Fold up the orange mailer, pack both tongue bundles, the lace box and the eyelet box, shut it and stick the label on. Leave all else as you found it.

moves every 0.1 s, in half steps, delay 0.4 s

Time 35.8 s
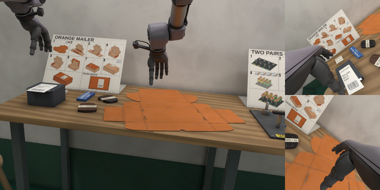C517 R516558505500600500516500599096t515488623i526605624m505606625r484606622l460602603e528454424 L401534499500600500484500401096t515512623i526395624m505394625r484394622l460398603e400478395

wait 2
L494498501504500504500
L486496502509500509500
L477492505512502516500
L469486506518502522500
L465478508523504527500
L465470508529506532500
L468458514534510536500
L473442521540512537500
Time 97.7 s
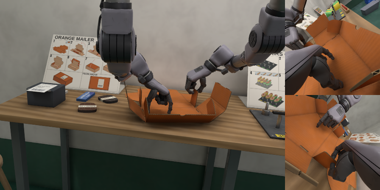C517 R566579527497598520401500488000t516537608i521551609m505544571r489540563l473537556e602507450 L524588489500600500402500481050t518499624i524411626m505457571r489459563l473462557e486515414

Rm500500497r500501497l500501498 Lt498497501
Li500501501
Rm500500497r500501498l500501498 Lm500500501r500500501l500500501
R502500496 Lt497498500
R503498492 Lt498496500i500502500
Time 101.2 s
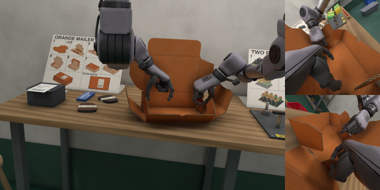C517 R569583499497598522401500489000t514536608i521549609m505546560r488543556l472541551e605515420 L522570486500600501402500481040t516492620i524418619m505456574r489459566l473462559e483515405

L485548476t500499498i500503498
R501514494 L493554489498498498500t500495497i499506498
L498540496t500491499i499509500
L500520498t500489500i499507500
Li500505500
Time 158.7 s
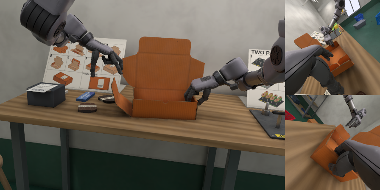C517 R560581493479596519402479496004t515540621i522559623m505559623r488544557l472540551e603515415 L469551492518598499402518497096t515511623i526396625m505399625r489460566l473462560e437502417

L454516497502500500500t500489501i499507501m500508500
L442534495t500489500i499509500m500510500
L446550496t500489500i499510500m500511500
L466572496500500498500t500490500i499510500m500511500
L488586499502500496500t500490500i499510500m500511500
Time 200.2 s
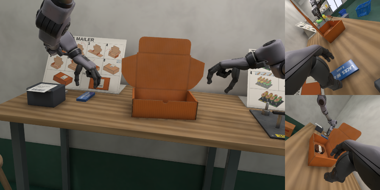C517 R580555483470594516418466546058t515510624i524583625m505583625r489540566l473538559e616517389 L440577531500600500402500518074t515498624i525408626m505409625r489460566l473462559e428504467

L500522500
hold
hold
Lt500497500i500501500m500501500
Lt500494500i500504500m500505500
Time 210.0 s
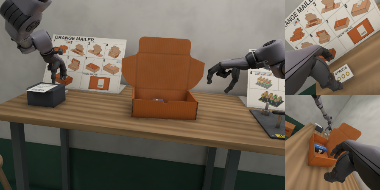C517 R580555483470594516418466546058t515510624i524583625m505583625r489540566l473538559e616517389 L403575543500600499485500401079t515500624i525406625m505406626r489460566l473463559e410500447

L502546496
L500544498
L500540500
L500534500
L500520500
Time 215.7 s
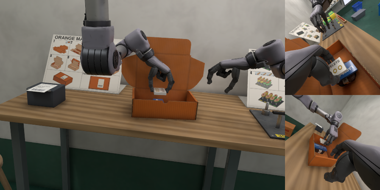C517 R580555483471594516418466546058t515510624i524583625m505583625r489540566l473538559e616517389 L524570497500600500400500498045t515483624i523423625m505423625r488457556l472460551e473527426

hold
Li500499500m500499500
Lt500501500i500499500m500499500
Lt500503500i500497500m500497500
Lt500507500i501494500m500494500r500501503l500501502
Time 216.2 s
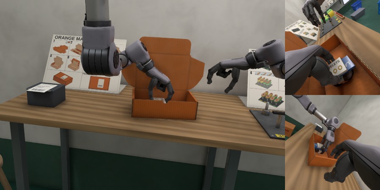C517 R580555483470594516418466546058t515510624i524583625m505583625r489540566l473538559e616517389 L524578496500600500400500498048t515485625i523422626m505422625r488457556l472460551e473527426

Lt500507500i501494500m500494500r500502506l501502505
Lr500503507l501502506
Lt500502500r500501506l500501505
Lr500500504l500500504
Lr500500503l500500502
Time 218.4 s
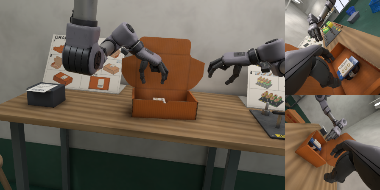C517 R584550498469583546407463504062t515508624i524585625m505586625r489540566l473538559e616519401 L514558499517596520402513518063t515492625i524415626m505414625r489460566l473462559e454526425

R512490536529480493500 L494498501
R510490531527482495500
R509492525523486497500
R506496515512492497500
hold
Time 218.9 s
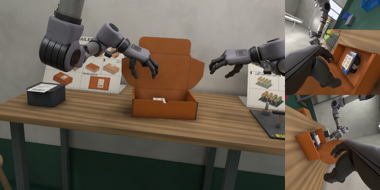C517 R588547508464570561407472477062t515508624i524585625m505586625r489540566l473538559e616519411 L507554501529590532407519532063t515492625i524415626m505414625r489460566l473462559e445524424

hold
hold
B497498505
B488492519
B476484537
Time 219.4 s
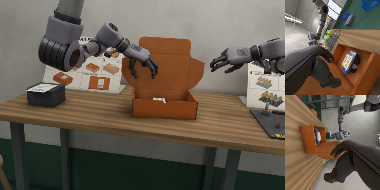C517 R589545512460563567409479465062t515508624i524585625m505586625r489540566l473538559e616518415 L507554501529590532407518532063t515492625i524415626m505414625r489460566l473462559e445524424

B467477552
B464475557
B467478553
B474483540
B487492520
hold
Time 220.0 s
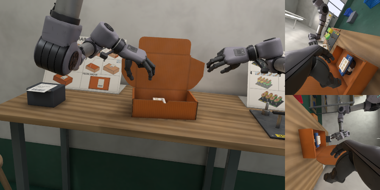C517 R582546507453563562413479455062t515508624i524585625m505586625r489540566l473538559e620518415 L501554487525590535404519521063t515492625i524415626m505414625r489460566l473462559e450524400

hold
hold
hold
hold
hold
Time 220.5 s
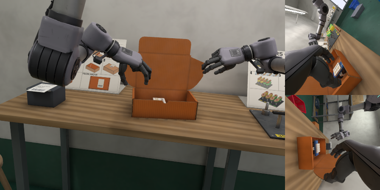C517 R576545503447563557418479447062t515508624i524585625m505586625r489540566l473538559e623518414 L498554475522590538402518512063t515492625i524415626m505414625r489460566l473462559e454524387

R497500512 L488494517508506497500
R495500524500498500500 L474490535515512494500
R492498531 L460484554523516493500
R492498533500498500500 L457482559525520491500
R491500529500496500500 L457482561527520489500
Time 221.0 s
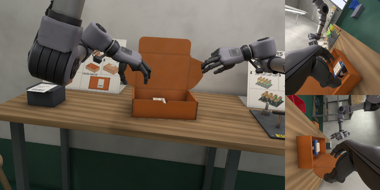C517 R576545504447563557418479447062t515508624i524585625m505586625r489540566l473538559e622518415 L498554476522590538403519512063t515492625i524415626m505414625r489460566l473462559e453524388

R485498528 L455482561527520489500
R480498530500496500500 L454482563527520491500
R476500529 L456484563527520491500
R477500527 L470488569523518493500
R475502521 L487492577517516494500
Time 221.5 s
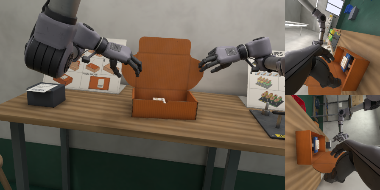C517 R574545511445563555419479445062t515508624i524585625m505586625r489540566l473538559e618517424 L488549491537577551408523533063t515492625i524415626m505414625r489460566l473462559e446521401

R478500514500502498500 L517494577508514499500
R479500508500504498500 L540498569502508500500
R478500501500506500500 L553500546500498500500
R480500500500506500500 L550502522500490502500
R486500498 L530500503500492502500
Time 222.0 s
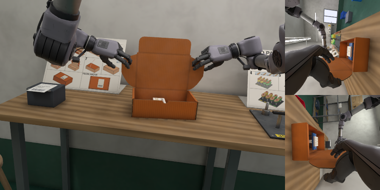C517 R568545518445563555420479444062t515508624i524585625m505586625r489540566l473538559e612517431 L482545510552563558417521552063t515492625i524415626m505414625r489460566l473462559e447516423

hold
hold
hold
R500500496500510502500 L500502496500492500500
R499500494500518500500 L503502492500482500500
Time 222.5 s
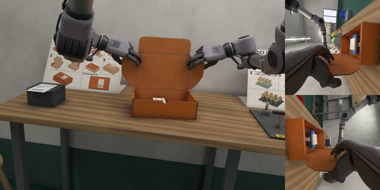C517 R563545519447563557418479447062t515508624i524585625m505586625r489540566l473538559e609518430 L492545518551563559416521551063t515492625i524415626m505414625r489460566l473462559e455516428

R497502488500522500500 L505502489500476500500
R495500489502524500500 L505500491500474500500
R495500491502526500500 L505498493500474498500
R493500491500526500500 L507500491500474498500m500501500
R491500489500526500500 L509500491500474500500
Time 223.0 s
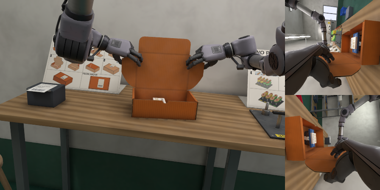C517 R563545518452563561414479454062t515508624i524585625m505586625r489540566l473538559e610520424 L492545517546563563412520543063t515492625i524415626m505414625r489460566l473462559e455519422

R491500491500526500500 L509500491500474500500
R491500491500526502500t501503500 L509500491500474500500m500501500
R489500491500526502500 L511500491500474500500t501494500i500503500m500502500r500500499
R487500490500526500500t501504501 L513500491500474500500t501491500i500504500m500503500r500500497l500500497
R485500490500526500500t502505501 L517502492502474500500t501492500
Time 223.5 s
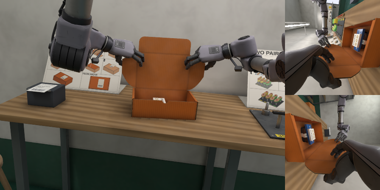C517 R562545516468563571405480475065t514506624i524585625m505585625r489540566l473538559e609523413 L493545515530563571405521522064t514494624i524415626m505415625r489460566l473462559e456523410

R481500490500526500500 L519502492502474500500t501495500i500501500m500501500r500500497
R479502491502526500500t502504501m500499500 L521502492500474500500t501501500i500497500m500497500r500500502l500500503
R477502491502526500500t501507500i500497500m500497499r500500499 L521502492500474500500r500500503
R473502491500526500500t501511500i500495500m500495499r500500497l500500497 L527500493500474500500
R469500492500526500500t501516499i500493500m500494499 L531500494500474500500
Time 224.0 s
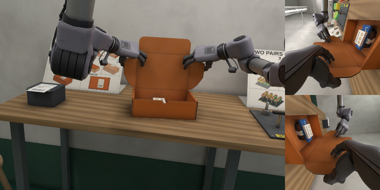C517 R560545514485563576402479498066t514504624i524585625m505585625r489540566l473538559e604526403 L496545513513563577402521499058t514491624i524418626m505418625r489460563l473462556e462526400

R462500494500524500500t500501500i500503500m500503501r500500501l500500501 L537500494500476500500i500499500
R450500494500520500500t500496500m500505501 L549500496500480500500t501498501
R446498494500514502500t500493500 L553500496500486498500
R489488491497504506500t501497500 L513488493498496496500t501497501
R536476488493496509500t501501500i500498500m500498500 L465476488495504489500t501499500i500501500m500502500
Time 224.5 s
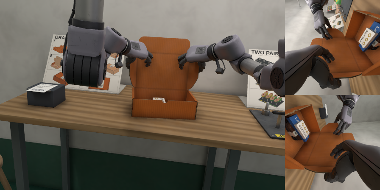C517 R555545512503563578404479521051t515514624i523580625m505580624r489540564l473538557e592527394 L501545511494563578405521476064t514494624i524415626m505415625r489460566l473462560e474527392

R556472488488496517500t501505500i500499500m500499500 L445470486490504483500m500501500
R549472492485498522500t501511500i500496500m500496499r500500498l500500499 L451472486487500476500t500495500i500503500m500503500r500500499l500500499
R539476492483502528500t501516500i500494500m500494499r500500497l500500497 L461476489485498470500t500488500i500506500m500505499r500500497l500500497
R529478493482506530500t501517499i499493500m500493499r500500497 L473480493484494468500t501483499i499508500m500507499
R523480495480508530500t500497500i500501500m500501501r500500502l500500501 L476480495482492468500r500500497l500500498
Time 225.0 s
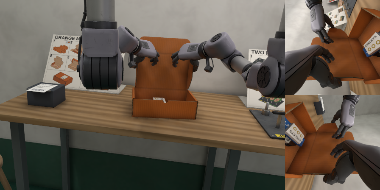C517 R553542509505565575407476527064t515505624i524585625m505584625r489540566l473538559e593527393 L503542509493565575408525470064t515494625i524415626m505416625r489460566l473462560e473527390

R523482497480508530500t500495500i500499500m500500501 L479480493482492468500t500504500i500501500m500500501r500500503l500500502
R522482499480508530500t500494501m500500501 L478482495484494468500t499505500m500499501
R520484498480508530500t499500500m500498500 L480484498483494470500r500500503
R514484504480506530500t500501500 L485484504481494470500
R509484511480506532500 L491484509482492468500
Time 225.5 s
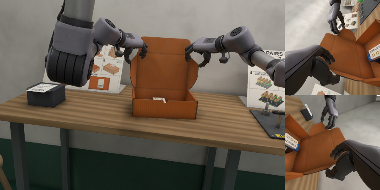C517 R561536507489576564417457536047t515517624i523580626m505580625r489540565l473538558e609525395 L495536506509576564419543461042t516479624i523423626m505423624r489460563l473462557e458525392

R506484515480508530500 L492486513484492468500
R504486515480508530500 L494488513484492468500
R504488515482508530500 L494486515483494470500
R504488515482508532500 L494486515482494468500
R504486515480506530500 L494486513482494468500
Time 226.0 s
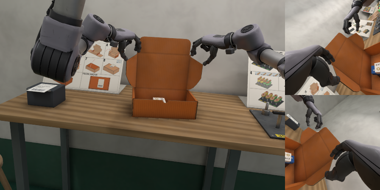C517 R564532508469580551435443550048t515515624i523578626m505578625r489540566l473538559e615523398 L492532506529580552436557448049t515485624i523422626m505421625r489460566l473462559e452523395

R504486515480506530500t500502500i500498500m500498500 L494488513483492470500t500498500i500502500m500502500
R502486516480508530500i500499500m500499500 L498486516483492470500i500501500m500501500
R498488514481508528500t500507499i500496499m500496499r500500499l500500499 L502488514481492470500t501492499i500504499m500503499r500500499l500500499
R494488515479508528500t500502500i500498500m500498500l500499500 L504488515479492469500t500498500i500502500m500502500r500500501l500500501
R492488515479508528500t500504500i500497500m500497500 L508486517481492470500t500496500i500503500m500503500r500500499l500501500
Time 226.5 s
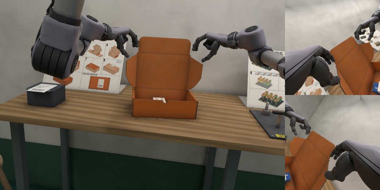C517 R564528511450577540455438564048t515515624i523578626m505578625r489540566l473538559e616522402 L491528510549577541457562434049t515485624i523422626m505421625r489460566l473462559e450523399

R488488517476508529500t500499500i500500501m500500501l500500501 L508488517479492469500t500502501i500500501m500500501r500500501l500500501
R488488517476508529500t500499500r500500501 L510490515479494471500m500500501
R490488515479506528500i500501500m500501500 L510488517479494471500i500499500
R490490515479506528500t500501500i500497499m500497499 L510488517481492472500t500498500i500503500m500502500
R484490514481508526500t500502500m500498499 L515490514483492472500i500503499m500502499r500500499
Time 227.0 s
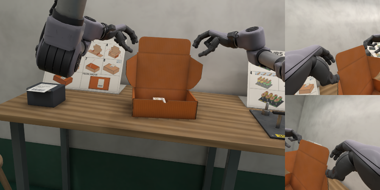C517 R563525515433567530477442578039t515520624i523574625m505575625r489540565l473537559e614523406 L493525514567567532480558421040t515480624i523425625m505425625r489460566l473463559e453523403

R477492511485506522500t500508499i500495499m500496499r500500498l500500498 L523492513487494476500t500492499i500506499m500504499r500500498l500500499
R463496506496504514500t500502500i500499500m500499500r500500499l500500499 L535496508498496486500t500499500i500502500m500501500r500500499
R458498501507502505500t500504500i500499500m500498500 L542498503509498495500t500495499i500503500m500503500
R468500496510500501500t500498501i500501501m500500501r500500501l500500501 L530502499508500499500t500502500i500498500m500501500r500500501
L512500499504500500500l500500501
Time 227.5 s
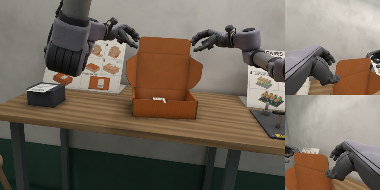C517 R559521518419553523496455589037t515520624i523572625m505573625r489540566l473538560e608524410 L497521517581553526499545411038t515480625i523428625m505426625r489460566l473462560e457524407

Lm500499500
hold
Rt500502500i500497500m500498500 L500500500502500500500t500499500i500501500m500502500
R500502500510500499500t500505499i500497499m500498499 L500502500512500501500i500500501m500501500
R500502500522500501500t500509498i500495499m500496499r500500498l500500498 L500502500522500501500t500494499i500502500m500503499r500500499l500500499
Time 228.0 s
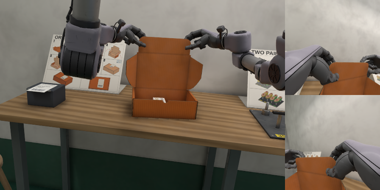C517 R552521519417549526499451587034t515523625i523572626m505572626r489540566l473538559e601525409 L504521518583549528502548412034t515478624i523428625m505429625r489460566l473462559e464525406

R500504498528500501500t500503500i500497500m500497500r500501500l500499500 L498504498528500501500t500498500m500502500r500500501
R500504498530502501500i500500501m500499500r500500501l500500501 L500504498528500501500t500497501i499505500m500504501r500500501
R498504496530500501500t500504499i500498499m500497499r500500499l500500499 L500504496530500501500t500498501m500504501r500500501
R499506492532500502500t500501500i500498500m500498500r500499500l500501500 L501506492532500502500t500497500i500505500m500505500l500500501
R501506490536500500500i500499500m500500501 L501508488536500500500i500502499m500502499r500500499
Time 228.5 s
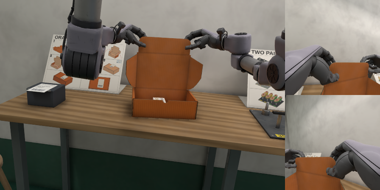C517 R552521519416546530498443582025t515529623i522568625m505569625r489540565l473538558e598526407 L504521518582546533501558418031t515475624i523429625m505430625r489460566l473462559e467526405

R502508486538500500500t501504499i500497500m500499500r500500499l500501500 L502508486538500500500t500492498i500504499m500504498r500500498l500500499
R500508486540500501500t501513497i499493498m500494498r500500497l500500497 L502510486540500503500t500498500i500502500m500501500r500500499l500501500
R500512486540502501500t501515496i499491498m500493497 L502510486540500503500t500496499m500502500l500500499
R500512486540502501500t500509497i499493498m500496498r500500497l500500498 L501510488540498503500t500492498i500504499m500504499r500500498l500500498
R499512488540504501500t500509497i499492498m500498499r500500497l500500498 L501512488540496503500t501488496i499507497m500506497r500500497
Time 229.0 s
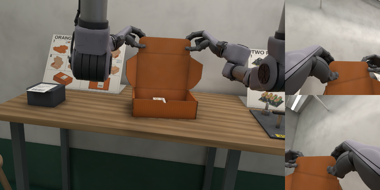C517 R552522518416534543499421561022t515529624i522566625m505567625r489540566l473538559e591527406 L504522517582534545501579439022t515472624i522435625m505436625r489460566l473462560e473526404

R497514488538504498500i499490498l500500498 L501514488538496502500t500491497i499507498m500504498l500500497
R497516490538504498500m500498500r500500497l500500498 L501516488536496502500t500490497i499509498m500503499r500500497
R499522490534506498500t499508498i499489497l500501498 L501520490534494504500t499491497i499509498m500502500r500500497l500500498
R499526490530508499500t499508498m500498500r500501497l500501498 L501524490532490504500m500502500l500500498
R499528490526508499500i499491498m500498500l500501498 L501526490526490503500t499493498i499507498m500502500r500499497l500500498
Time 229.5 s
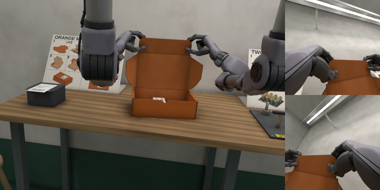C517 R552523514417516554500404529011t517537622i522566625m505560622r489540561l473538555e587527407 L504524513581516556501596471013t516466623i522436624m505442623r489460563l473462557e477526407

R499528492520508498500i499491498l500501498 L501528490520492502500i499507498m500502500l500499498
R497528494516510500500t498504499i499490498m500498500r500501499 L503526494516492502500t499497500i499508498r500499497l500499498
R496524496512510499500i499489497m500498500l500501499 L502524496510490499500i499510497m500503499r500499498l500499498
R496524498508510499500t499503499i499489496m500497499r500502499 L502524498508488499500t499498500i499510497m500504498
R498524500508512499500t500503499i499493498 L502524500508486501500i500506498m500504498
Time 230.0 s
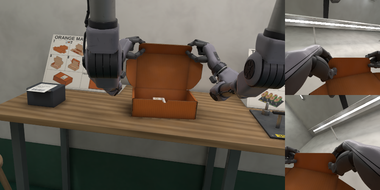C517 R552529511421501562500400501001t517543621i522562625m505557622r488541557l472539552e585526412 L504529511576501565500600499001t517458621i522439624m505445622r488459559l473462554e479525411

R496524504506518501500t500502500i500499500m500499500r500499500 L504524502506482501500t500499500i500501500m500501500
R495520505502522500500t501501500i500503501m500501500 L504522504502480498500t501500500i500497501m500500499r500501501l500500501
R496508498488510499500t501500499i500503500 L502510498488490499500t501500499m500500499
R499494492476496499500t501499499i500503500m500500499 L501496492474504501500t501501499i500497500
R501486488474490499500i500502500 L499488488472510499500t500502500i500498500m500502499
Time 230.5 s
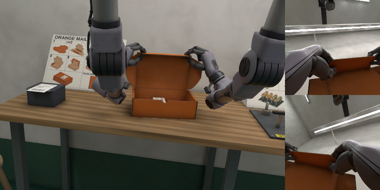C517 R552534511429493570500400491000t515543621i521557624m505557623r488543556l472540551e582525414 L504534510569494573500600509000t515458622i521443624m505444623r488458557l473461552e481524413

R503482492476488499500t500497500i500504500m500501499 L497482492476512499500t500504501i500496500m500500499
R502480496480488500500t499490502i501507500m500506500r500500503l500498503 L498480496480510498500t499510502i501493501m500494500r500500502l500501502
R502480496480490500500t499493502i500502500m500503500r500499505l500499504 L498480496480510498500t499506502i500497500m500497500r500501504l500501503
R504480496480492500500t499490502i500503500m500506501r500499505l500499504 L496480496480508498500t499508501i500496500m500494500r500501504l500501503
R506478497480494502500t500489502i501505500m500507501r500500505l500499504 L494478497480508498500t500510501i501493500m500493501r500500505l500500504
